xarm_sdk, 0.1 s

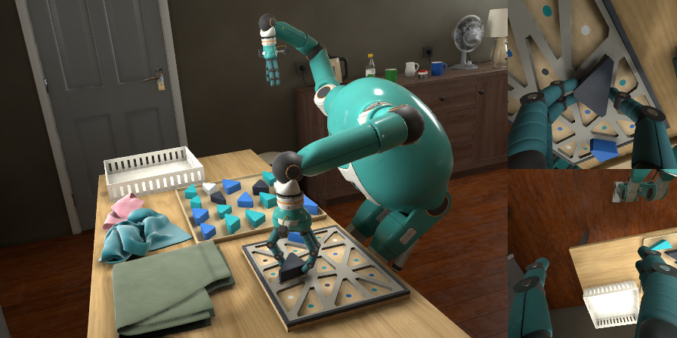R 299 -400 1093, 0 0 -100, 0 100 0, 126, tips 0 -75 146, 12 74 147, -12 74 147. L 467 596 809, 0 0 -100, 86 -51 0, 41, tips 0 30 145, 12 -29 147, -12 -27 146. Base. Camera 658 1480 1361, -12 -94 -33, -98 16 -9
right.set_servo_cartesian([298.9, -400.3, 1093.0, 180.0, 0.0, 179.9])
right.set_gripper_position(850)
right.move_thumb(0.0, -74.9, 145.6)
right.move_index(11.5, 73.7, 146.7)
right.move_middle(-11.5, 73.7, 146.7)
left.set_servo_cartesian([467.3, 595.6, 809.2, 180.0, -0.3, 59.1])
left.set_gripper_position(275)
left.move_thumb(0.0, 29.9, 145.2)
left.move_index(11.5, -28.6, 146.6)
left.move_middle(-11.5, -27.3, 146.5)
base.move(0.0, 0.0, 0.0)

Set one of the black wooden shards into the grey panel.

right.set_servo_cartesian([298.8, -400.3, 1093.1, 180.0, 0.0, 179.9])
right.move_index(11.5, 73.6, 146.8)
right.move_middle(-11.5, 73.6, 146.8)
left.set_servo_cartesian([467.3, 595.7, 803.2, 179.9, -0.3, 59.1])
left.set_gripper_position(176)
left.move_thumb(0.0, 21.1, 143.0)
left.move_index(11.5, -22.0, 145.1)
left.move_middle(-11.5, -21.9, 145.3)
base.move(0.0, 0.1, 0.0)
